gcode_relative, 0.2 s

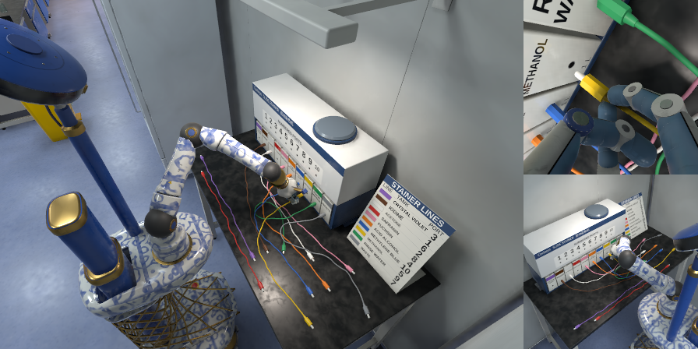R 620 -41 900, 49 1 -87, -87 -1 -49, 14, tips 0 28 101, 8 1 144, -9 1 145. Base. Camera 114 -739 1892, 31 64 -70, 88 -47 -3

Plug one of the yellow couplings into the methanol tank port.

G91 G1 X3.1 Y-0.4 Z-3.7 A0.1 B0.3 C-0.4 S0.0
